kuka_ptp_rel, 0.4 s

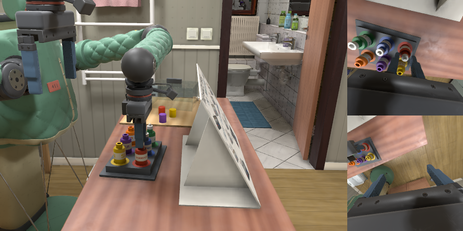R joints 10 114 6 99 116 -102 11, 557 -684 318, 0 0 -100, 0 -100 0, 110. L joints 106 -16 -93 70 106 -88 90, 647 -446 98, 0 1 -100, 9 -100 -1, 29. Torso joints 468. Camera 882 -1206 453, -18 93 -34, 98 19 1

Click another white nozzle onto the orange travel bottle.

R: PTP_REL {A1 -0.01, A2 0.04, A3 0.04, A4 0.04, A5 0.03, A6 0.00, A7 0.05}
L: PTP_REL {A1 1.72, A2 3.13, A3 2.30, A4 3.44, A5 0.69, A6 -1.70, A7 0.39}
